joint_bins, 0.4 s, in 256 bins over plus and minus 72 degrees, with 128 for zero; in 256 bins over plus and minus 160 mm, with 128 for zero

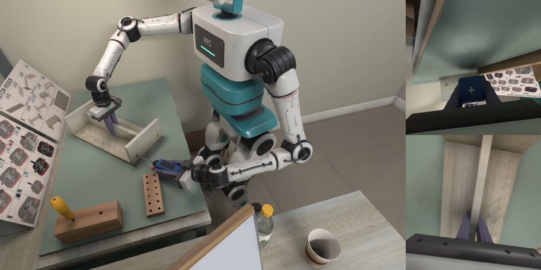R joints 89 30 -114 74 -85 66 -78, 546 -209 809, 1 -1 -100, 86 52 0, 16. L joints -14 24 -4 108 84 -50 109, 427 114 815, 51 -79 -35, 84 54 0, 42. Torso joints 376. Base. Camera 540 704 1534, -32 -65 -69, -88 48 -4

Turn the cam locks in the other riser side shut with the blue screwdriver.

128 127 128 127 128 128 128 0 132 143 128 147 107 124 130 64 128 128 128 128
